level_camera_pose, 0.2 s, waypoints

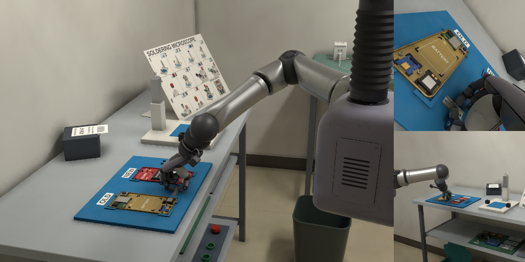R -78 577 1015, 8 100 -4, -94 9 33, 3, tips 14 26 91, 16 47 91, 6 37 55, -9 34 48. Camera 586, -1 37 93, 100 4 0
R480644504508600496406509533003t500500500i500500500m500500500r500500500

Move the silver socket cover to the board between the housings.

R480644504508600496406509533007t500497500i500503500r500499500
